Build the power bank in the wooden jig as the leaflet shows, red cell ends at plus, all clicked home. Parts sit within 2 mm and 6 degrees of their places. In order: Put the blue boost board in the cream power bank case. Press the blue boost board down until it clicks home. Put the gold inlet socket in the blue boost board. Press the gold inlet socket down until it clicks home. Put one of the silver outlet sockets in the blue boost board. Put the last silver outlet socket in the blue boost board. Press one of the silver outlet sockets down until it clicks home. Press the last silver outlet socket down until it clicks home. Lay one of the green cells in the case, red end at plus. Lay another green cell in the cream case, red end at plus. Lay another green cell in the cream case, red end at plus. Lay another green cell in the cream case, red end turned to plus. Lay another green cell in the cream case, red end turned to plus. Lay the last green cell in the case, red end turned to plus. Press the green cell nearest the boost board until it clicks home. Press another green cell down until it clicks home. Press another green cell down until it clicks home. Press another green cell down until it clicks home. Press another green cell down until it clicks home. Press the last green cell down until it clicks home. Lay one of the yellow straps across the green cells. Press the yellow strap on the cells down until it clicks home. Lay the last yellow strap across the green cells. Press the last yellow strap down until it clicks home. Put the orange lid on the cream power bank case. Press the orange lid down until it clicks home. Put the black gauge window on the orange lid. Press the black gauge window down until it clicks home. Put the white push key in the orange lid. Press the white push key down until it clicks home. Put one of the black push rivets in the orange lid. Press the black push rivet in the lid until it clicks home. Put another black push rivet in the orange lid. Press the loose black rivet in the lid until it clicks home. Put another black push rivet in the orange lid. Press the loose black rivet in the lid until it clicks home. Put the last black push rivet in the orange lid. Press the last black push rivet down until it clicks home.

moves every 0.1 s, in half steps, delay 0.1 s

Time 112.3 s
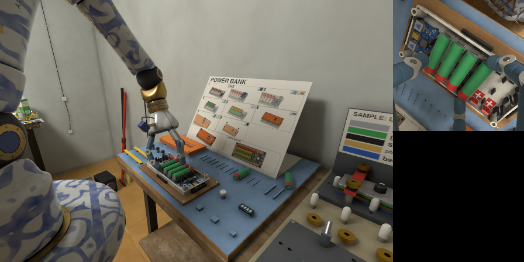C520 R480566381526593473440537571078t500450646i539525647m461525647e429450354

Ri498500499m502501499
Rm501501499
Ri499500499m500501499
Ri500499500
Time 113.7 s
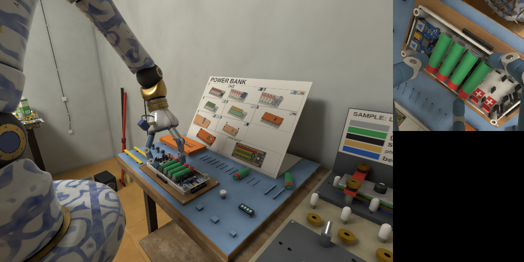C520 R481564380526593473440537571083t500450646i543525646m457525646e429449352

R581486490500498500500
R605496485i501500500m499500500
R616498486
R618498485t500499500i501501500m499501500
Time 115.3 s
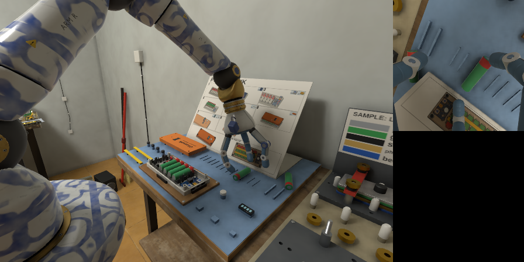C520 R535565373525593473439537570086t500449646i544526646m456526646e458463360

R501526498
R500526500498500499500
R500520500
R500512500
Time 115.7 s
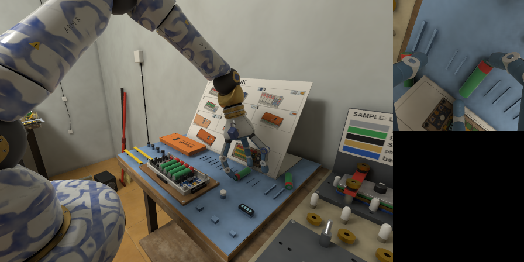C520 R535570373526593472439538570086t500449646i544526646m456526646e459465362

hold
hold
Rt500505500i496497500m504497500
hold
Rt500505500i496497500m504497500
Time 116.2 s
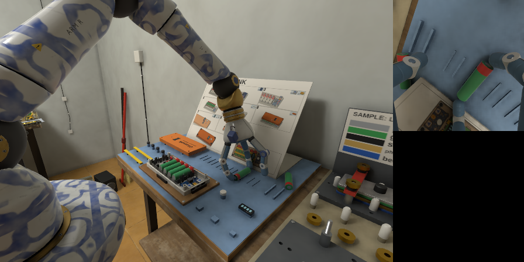C520 R535571373526592472439538569082t500451646i542525646m457525646e459465363

Rt500505499i496497499m504497499
Rt500502500i497498500m503498500
Rt500505500i492496499m508496499
Rt500501499i497499499m503499499
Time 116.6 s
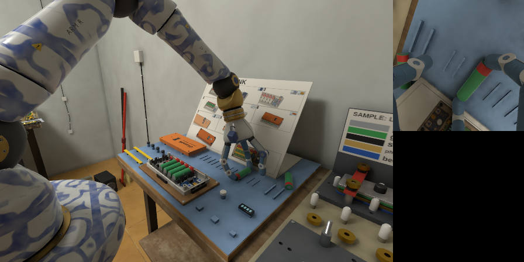C520 R535571373526593472439538569074t500456646i539522646m460522646e459465363

Rt500501499
Rm503500498
Ri497500499m504500499
Ri496500499
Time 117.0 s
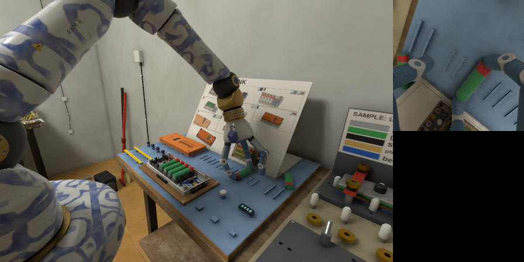C520 R535571373526592472439538569072t500457645i539521646m461521645e459465363

hold
R500496500i495500499m504500500
R500492500i495499499m505500499
R501482498i495499499
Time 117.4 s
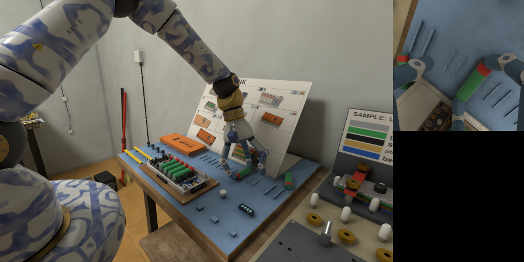C520 R535571373526592472439538569072t500457645i539522645m461522645e459465362

R498460499i495499499m506499499
R493446501504508500500i494499499
R478446505512528497500
R463458510522550495500m507498500
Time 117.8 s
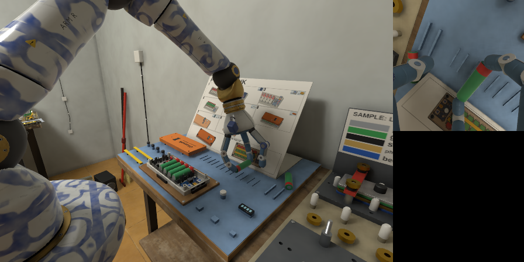C520 R534562373525593473443536573072t500457645i539522645m461522645e455460358

R450478513528568495500i493499500
R443494514530580496500
R441500515529586498500e468484494
R438498516530586502500m507499499e468484492
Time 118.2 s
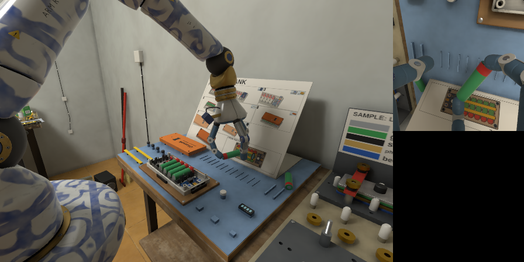C520 R522558377517597482490519598071t500457645i539522645m462522645e449455356

R440498517526586505500i492498499m508499499
R441500515524588506500
R440500517522588510500
R439500514519588511500i491498499
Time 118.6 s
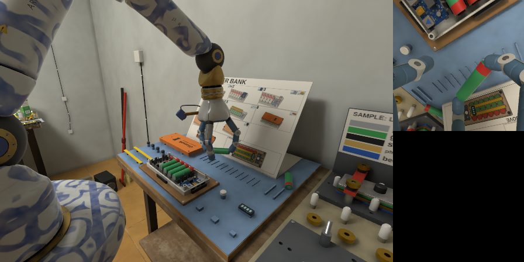C520 R509558380506600494552501585071t500457645i539522646m462522646e443452353

R439500514518588514500m509498499
R441500515514588517500
R441500515513586521500i491499498
R441500515510586522500e478492490
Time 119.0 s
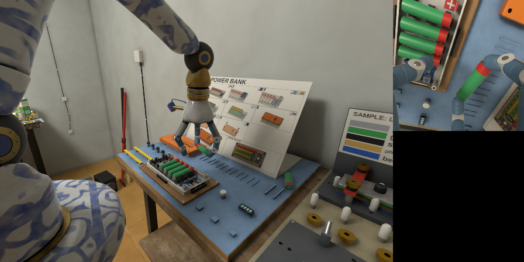C520 R496558384496600506593502536071t500457645i538521646m462521646e438449350

R439500514508586526500m510499498e477492492
R438500516506586527500i490499498
R441500515502586529500
R443502514501582531500
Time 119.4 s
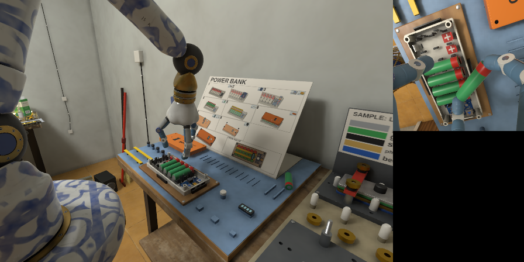C520 R484558388486598517597517481071t500457645i538521645m462521645e435447348

R448506514500574530500
R458514512499558526500m511499498
R475526506499534517500i489498498
R491530500499516508500
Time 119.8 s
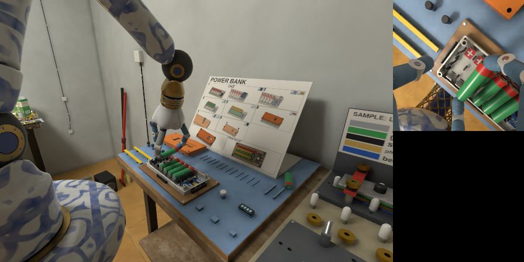C520 R471561391477593528564536433071t500457645i538521645m462521645e433447348

R498518499
R498504499
Rm512498498
Ri488498499
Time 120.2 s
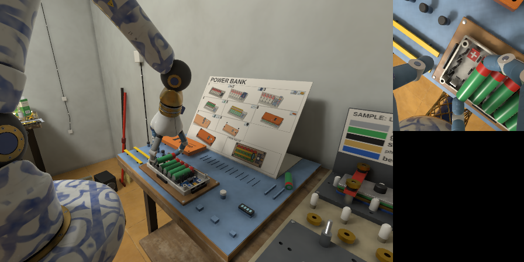C520 R471564391476593528561537430071t500457645i538521645m462522645e434448350

hold
R500500500
R502506501
R502510501i487498498
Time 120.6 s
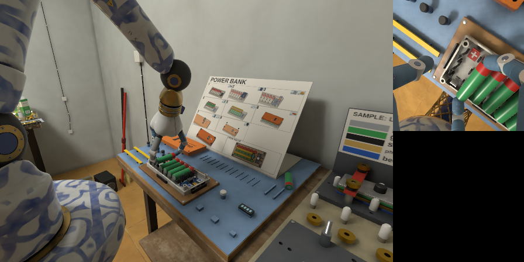C520 R471564391476593528561537430071t500457645i538521646m462521645e434448350

R502510501
R500510500m513498497
R500510500
R501508498i487499497
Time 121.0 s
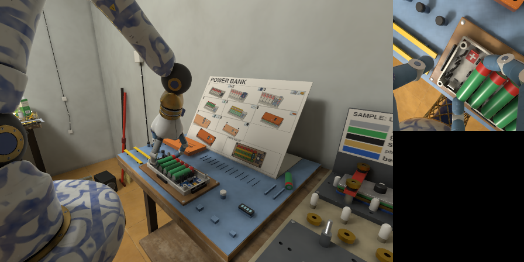C520 R471567392476593528561537430070t500457645i538521646m462521645e435449352

hold
R500498500
Ri486498497m513500499
hold
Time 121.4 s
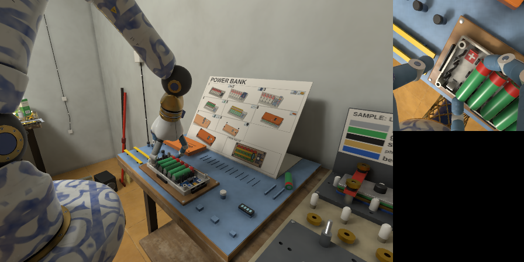C520 R471567391476593528561537430070t500457645i538522645m462520644e435449352

Rm514500499
Ri486498497
Rm514500498
Rt500497501i488500499m511502500
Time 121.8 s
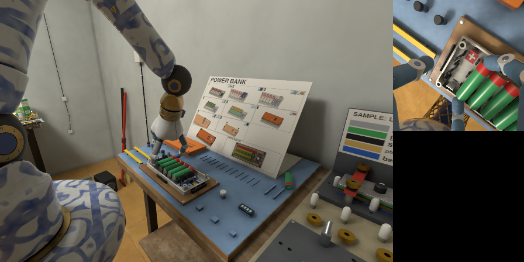C520 R471567391476593528561537430070t500457645i538522645m462521645e435449352

R500498500i488500500
R500496500t500495501i490501500m509503500
Rt500495501i493502500m507503500
Ri494502500m506502500
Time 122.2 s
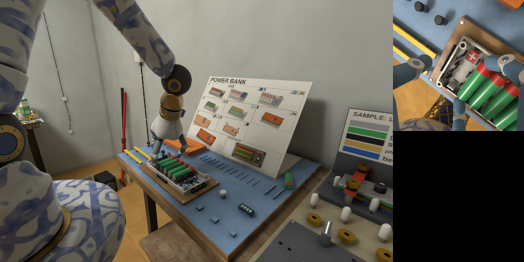C520 R471567391476593528561537430075t500453646i538523646m462524647e435449352

Ri495502500m505501500
Ri496502500m505501500
Ri497502500m504500500
Rm503500500
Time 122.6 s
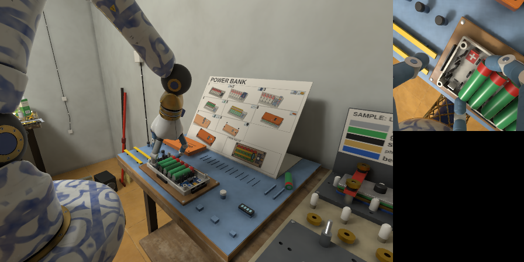C520 R471567391476593528561537430078t500451647i538524647m461526647e435449352

Ri498502500m502500499
Ri499502500
Ri500502500m501500499
Ri501501500m500499500
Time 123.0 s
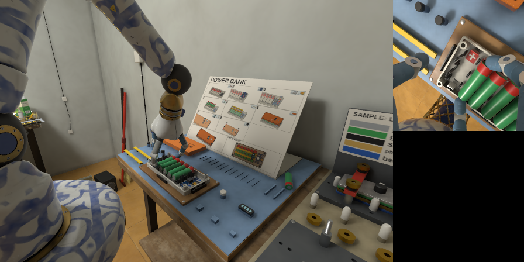C520 R471567391476593528561537430079t500451647i539525647m461526647e435449352

Rm500499500
Ri501500500m499499500
Ri502500500
Ri503499500m498500500
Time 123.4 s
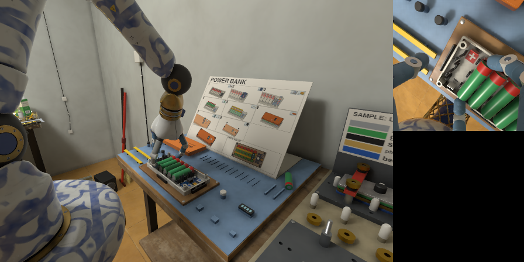C520 R471567391476593528561537430081t500451647i542525647m459525647e435449352

Rm498500500
Rm498500500
R500498500
R500492500m499500500
R500480500
R500462500
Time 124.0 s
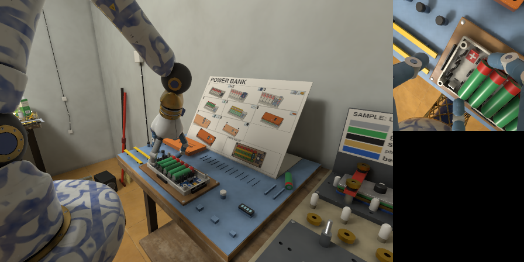C520 R471565391476593528561537430082t500451647i543525647m458525647e434448350

R503442499
R508428497500498500500
R530432491499494497500
R566458484495490491500
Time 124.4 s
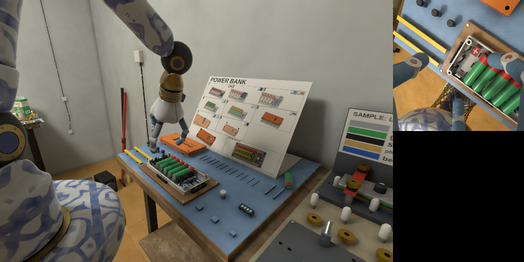C520 R474551390477593528563536431083t500450647i543525647m457525647e432444341

R597482478492486488500m499500500
R611496473493482486500
R612500471493482486500
R612500469491484485500e547534547
